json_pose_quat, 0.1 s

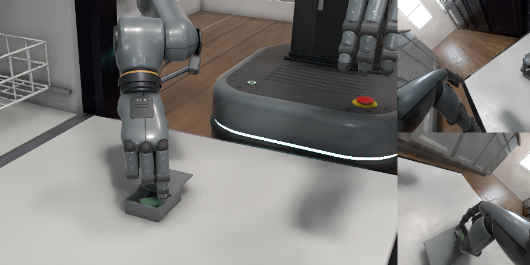R 561 -106 52, -1 3 -100, 85 53 1, 20, tips 17 21 124, 26 71 125, 6 44 75, -13 40 67. L 513 166 291, 0 0 -100, -100 0 0, 96, tips 17 13 122, 29 -106 123, 6 -107 125, -18 -107 121. Camera 1179 274 473, -81 -40 -42, -45 89 2
{"right": {"position": [0.561, -0.106, 0.052], "rotation": [0.010, -0.483, -0.876, -0.013], "gripper": 0.020, "thumb": [0.017, 0.021, 0.124], "index": [0.026, 0.071, 0.125], "middle": [0.006, 0.044, 0.075], "ring": [-0.013, 0.040, 0.067]}, "left": {"position": [0.513, 0.166, 0.291], "rotation": [0.000, -0.707, 0.707, 0.000], "gripper": 0.096, "thumb": [0.017, 0.013, 0.122], "index": [0.029, -0.106, 0.123], "middle": [0.006, -0.107, 0.125], "ring": [-0.018, -0.107, 0.121]}}

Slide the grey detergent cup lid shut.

{"right": {"position": [0.586, -0.106, 0.052], "rotation": [0.009, -0.483, -0.875, -0.013], "gripper": 0.019, "thumb": [0.016, 0.022, 0.123], "index": [0.025, 0.071, 0.125]}}
